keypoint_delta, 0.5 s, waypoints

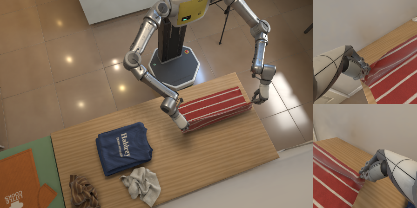R 205 1482 374, 33 94 6, 49 -11 -87, 0, tips 18 45 135, 27 53 135, 7 52 136, -11 51 132. L 674 1484 542, -22 97 -14, -17 11 98, 0, tips 18 -47 133, 27 -52 135, 5 -54 136, -11 -52 132. Base. Camera 2459, 0 94 33, 100 0 0

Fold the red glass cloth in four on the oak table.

R484518557502502480502499480t503523490i495487495m499492496r500500500 L479518553509500486508497486t501484494i495512495m501506496r500499500 B500500500
